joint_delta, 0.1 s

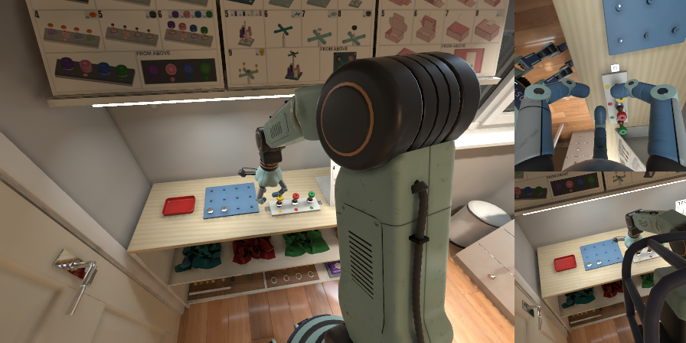R joints 6 15 109 1 50 49, 438 -48 138, 0 0 -100, 55 -83 -1, 33, tips 0 -25 133, 21 12 132, -21 12 132. Torso joints 288. Base. Head -25 42. Camera 47 175 666, 67 -31 -67, -42 -91 0

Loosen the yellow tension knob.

R534518489504487616501t500500500i501501500m499501500 B500500500
